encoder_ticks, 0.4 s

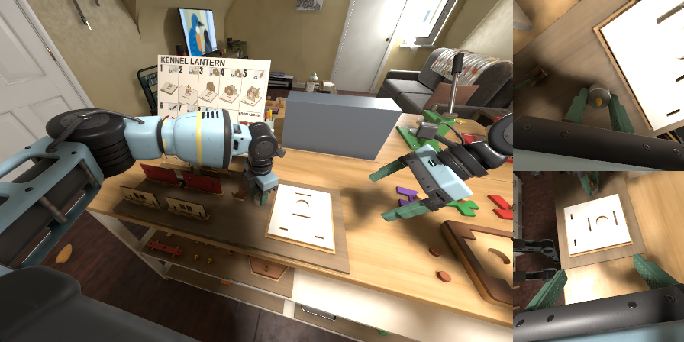R joints 120 53 -82 97 116 -74 -48, 538 -192 957, 0 57 -82, 100 0 0, 110. L joints 124 24 -102 87 93 -80 18, 555 104 835, 0 0 -100, -70 -71 -1, 35. Torso joints 355. Base. Head 15 42. Camera 213 22 1263, 72 19 -67, 26 -97 0
3417,2649,1113,3148,3366,1209,1498,110,3455,2318,893,3041,3105,1139,2256,35,355,0,0,2048,2219,2526

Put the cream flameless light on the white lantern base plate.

3417,2649,1113,3148,3366,1209,1497,110,3465,2320,901,3044,3112,1126,2256,26,355,0,0,2048,2219,2526
